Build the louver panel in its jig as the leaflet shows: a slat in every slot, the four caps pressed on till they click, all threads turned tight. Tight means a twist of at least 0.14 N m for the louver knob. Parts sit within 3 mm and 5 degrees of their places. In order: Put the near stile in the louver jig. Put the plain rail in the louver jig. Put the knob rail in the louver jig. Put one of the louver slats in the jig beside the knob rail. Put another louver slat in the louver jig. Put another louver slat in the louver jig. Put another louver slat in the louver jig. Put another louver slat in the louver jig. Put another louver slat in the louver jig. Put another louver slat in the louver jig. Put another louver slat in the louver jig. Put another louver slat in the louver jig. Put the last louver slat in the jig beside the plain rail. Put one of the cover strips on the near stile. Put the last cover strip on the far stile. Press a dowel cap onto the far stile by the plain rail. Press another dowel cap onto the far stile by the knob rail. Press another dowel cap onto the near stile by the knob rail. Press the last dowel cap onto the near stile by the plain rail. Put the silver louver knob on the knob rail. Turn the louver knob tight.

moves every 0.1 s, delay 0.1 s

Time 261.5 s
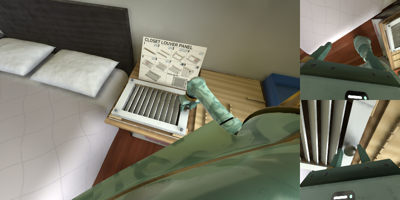C556 R552664347500600499596500529045e579605279 L365537267499600500588501547110e432505279 E472556

R500500500500449501500e516490509
R500500500500448500500
R500499500500448500500
R500499500500449501500
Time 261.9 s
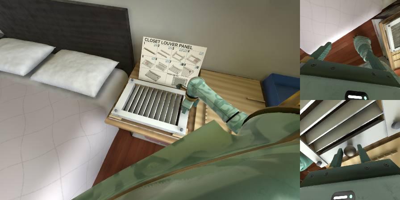C556 R552665347500600499548501588045e587600284 L365537267499600500588501547110e432505279 E472556

R500500500500449501500e511491508
R500500499500449500500
R500499499500449500500
R499499500500449500500e507491509
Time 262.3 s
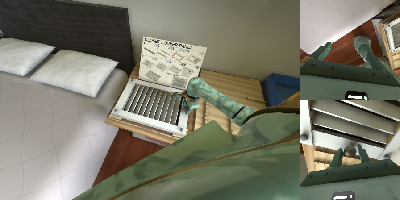C556 R552665347500600500473500596045e593596288 L365537267499600500588501547110e433505278 E472556

R500500500499449500500
R500500500499449500500
R500499500500450501500e506492506
R500499500500459501500
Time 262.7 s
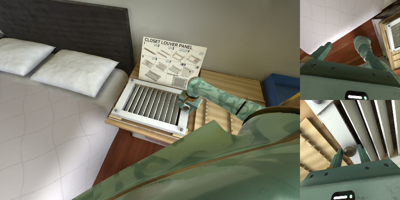C556 R552665347500600499414500550045e596592292 L365537267499600500588501547110e432505278 E472556

R500499499500473500494
R500499500500496500500
R500500500500518500500
R500500500500535500494
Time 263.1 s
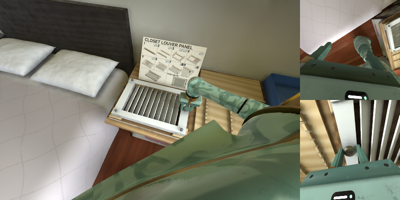C556 R552665347500600499404500527039e597590293 L365537267499600500588501547110e433505278 E472556

R500500500500547500500e494509491
R500500500501552500494
R500500499501552500500
R500500499500552500494
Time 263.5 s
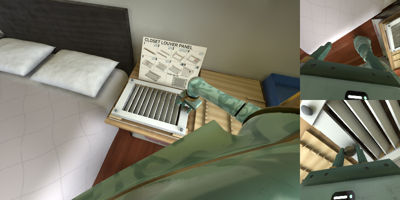C556 R552665347499600500444500583034e595593290 L365537267499600500588501547110e432505278 E472556

R500499500500552500500e489511491
R500499500500552500500
R500499500500552499500
R500499500500552499500
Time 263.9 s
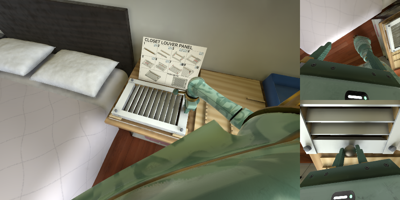C556 R552665347499600500518501598034e591597286 L365537267499600500588501547110e432505278 E472556

R500499500500552500500e485512490
R500500499500552500500
R500499499500552500500
R500499499500552500500
